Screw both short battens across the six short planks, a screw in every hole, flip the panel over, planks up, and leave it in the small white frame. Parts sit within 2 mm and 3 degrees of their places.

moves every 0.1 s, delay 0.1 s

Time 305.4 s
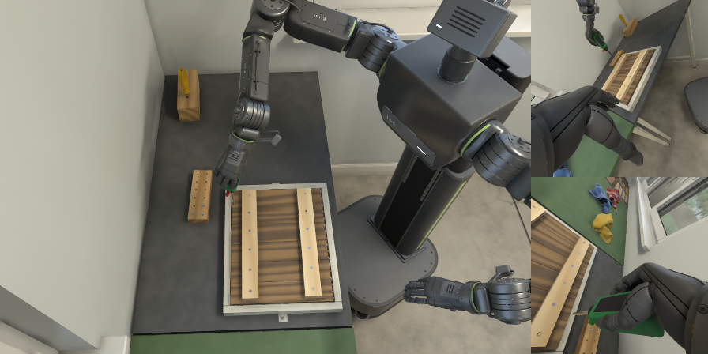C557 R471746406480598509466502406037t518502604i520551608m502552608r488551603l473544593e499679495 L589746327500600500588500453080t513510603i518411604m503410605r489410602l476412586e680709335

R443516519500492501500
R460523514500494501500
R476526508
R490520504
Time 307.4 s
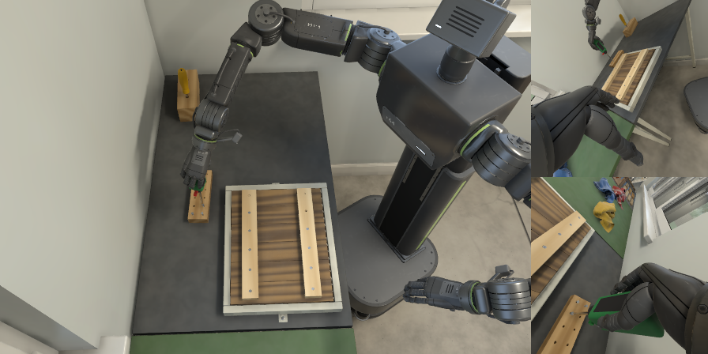C557 R450757412478597507476501403037t518502604i520551608m502552608r488551603l473544593e497690495 L589746328500600500588500453080t513510603i518411604m503410605r489410602l476412586e680709335

R502506500
R502507500
Re499500496
hold
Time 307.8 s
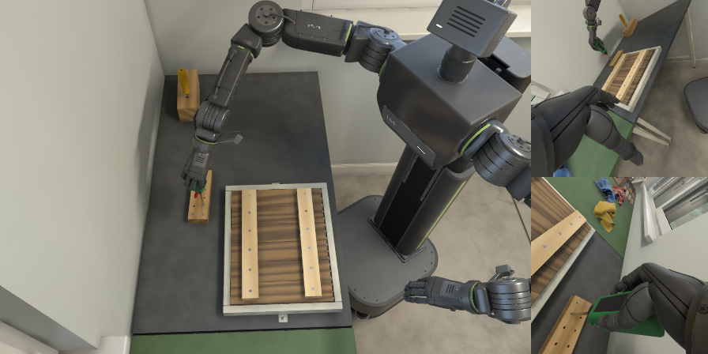C557 R450758412477597507476501403037t518502604i520551608m502552608r488551603l473544593e497690494 L590746328500600500588500453080t513510603i518411604m503410605r489410602l476412586e680709335

hold
R500502502
R500499503
R500495503
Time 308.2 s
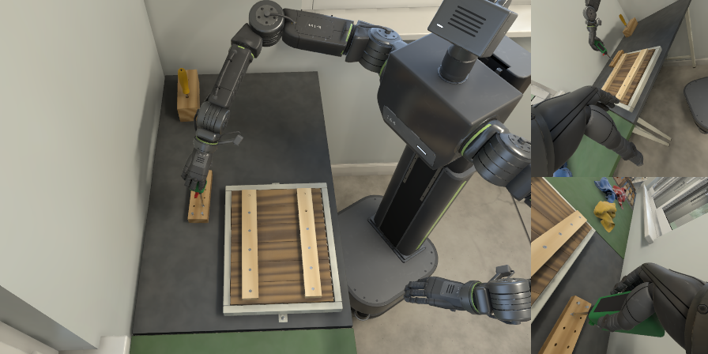C557 R450758412477597507476501403037t518502604i520551608m502552608r488551603l473544593e497690494 L590746327500600500588500453080t513510603i518411604m503410605r489410602l476412586e680709334

R500490502
R501481502
R502473501
R502465501
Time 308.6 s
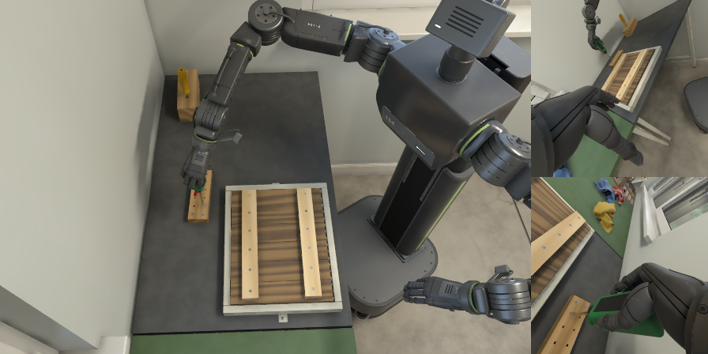C557 R450755412478597507476501403037t518502604i520551608m502552608r488551603l473544593e497689495 L589746328500600500588500453080t513510603i518411604m503410605r489410602l476412586e680709335

R503461501500499500500e504485505
R510461500500496500500e505485508
R521468500500491500500e505487510
R536478500500485500500e505493514
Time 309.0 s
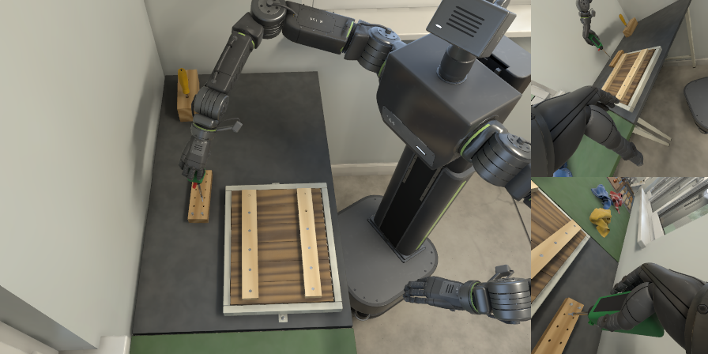C557 R451744412478597506478501402037t518502604i520551608m502552608r488551603l473544593e498685497 L589746328500600500588500453080t513510603i518411604m503410605r489410602l476412586e680709335

R547487500500480500500e505499517
R555494499500477500500e505501517
R559497499500475500500e505503517
R560499499500474500500e504503513
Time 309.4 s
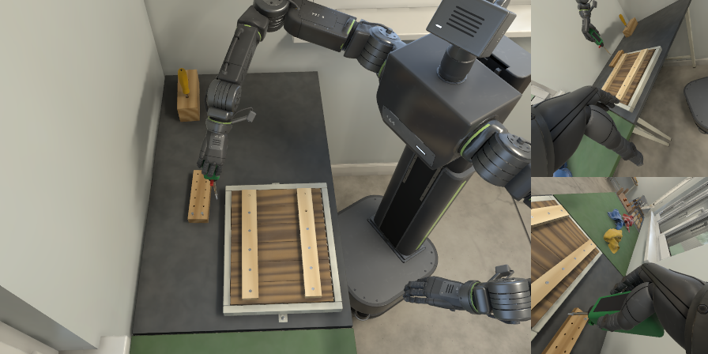C557 R465740412476597501498501400037t518502604i520551608m502552608r488551603l473544593e500683502 L589746328500600500588500453080t513510603i518411604m503410605r489410602l476412586e680709335

R561500499500474500500e503504511
R561500499500474499500e502503507
R561500499500474499500
R561500499500474499500
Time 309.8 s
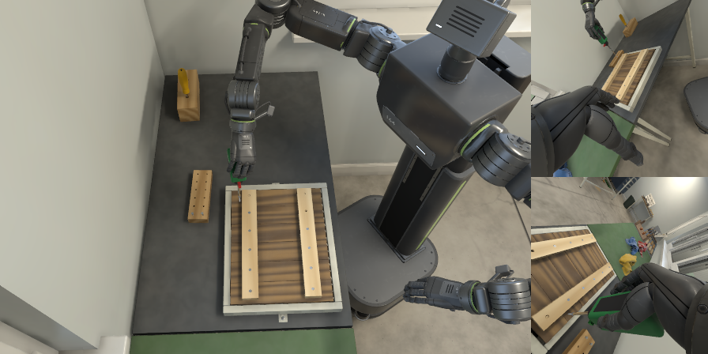C557 R486740411477597494529501404037t518502604i520551608m502552608r488551603l473544593e501684507 L589746328500600500588500453080t513510603i518411604m503410605r489410602l476412586e680709335

R561499499500473500500
R561499499500473500500
R561499499500473500500e497501493
R561499499500474499500e497497489
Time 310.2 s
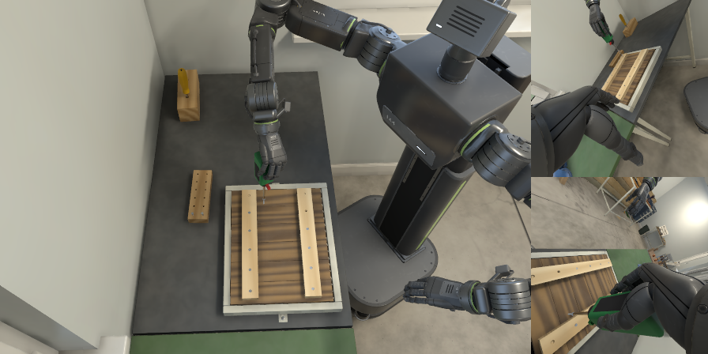C557 R502740410479597488551501414037t518502604i520551608m502552608r488551603l473544593e501685507 L589746328500600500588500453080t513510603i518411604m503410605r489410602l476412586e680709334

R560499499500474499500
R559499499500475499500
R556500499500476500500
R545504500500480500500
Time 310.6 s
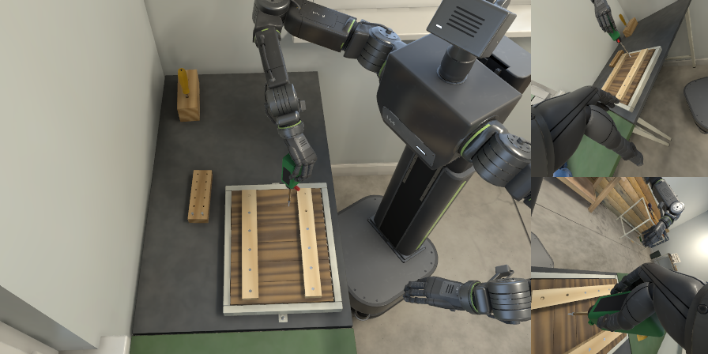C557 R520740409483597483573501431037t518502604i520551608m502552608r488551603l473544593e500684504 L589746328500600500588500453080t513510603i518411604m503410605r489410602l476412586e680709334

R533508500500485500500
R520508501
hold
hold
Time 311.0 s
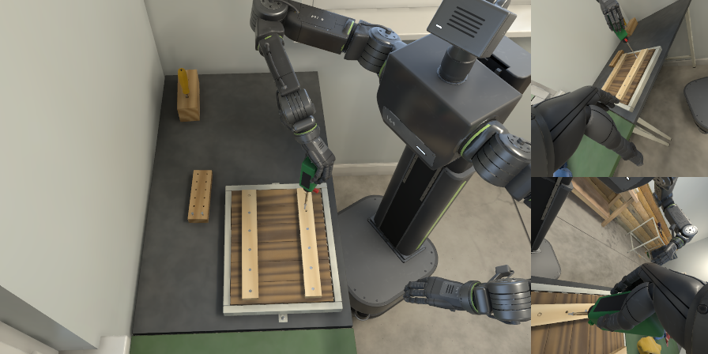C557 R530742409486597481583501444037t518502604i520551608m502552608r488551603l473544593e499685499 L589746327500600500588500453080t513510603i518411604m503410605r489410602l476412586e680709334

hold
hold
hold
hold
hold
